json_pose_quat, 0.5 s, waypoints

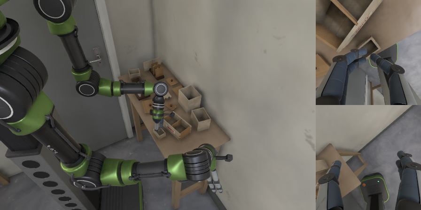R 590 -217 233, 42 0 -91, -23 -97 -11, 126, tips 0 -75 146, 12 74 147, -12 74 147. L 401 142 68, 0 0 -100, -31 -95 0, 7, tips 0 13 145, 12 -12 146, -12 -12 146. Base. Camera 360 -572 1005, 4 68 -73, 99 -10 -4
{"right": {"position": [0.590, -0.217, 0.233], "rotation": [0.028, -0.969, 0.125, -0.213], "gripper": 0.126, "thumb": [0.000, -0.075, 0.146], "index": [0.012, 0.074, 0.147], "middle": [-0.012, 0.074, 0.147]}, "left": {"position": [0.401, 0.142, 0.068], "rotation": [0.000, -0.987, 0.159, 0.003], "gripper": 0.007, "thumb": [0.000, 0.013, 0.145], "index": [0.012, -0.012, 0.146], "middle": [-0.012, -0.012, 0.146]}, "base": [0.000, 0.000, 0.000]}

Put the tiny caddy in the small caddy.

{"right": {"rotation": [0.027, -0.969, 0.125, -0.214]}, "left": {"position": [0.401, 0.141, 0.057], "rotation": [0.001, -0.987, 0.161, 0.000], "gripper": 0.006, "thumb": [0.000, 0.010, 0.146], "index": [0.012, -0.009, 0.146], "middle": [-0.012, -0.009, 0.146]}}
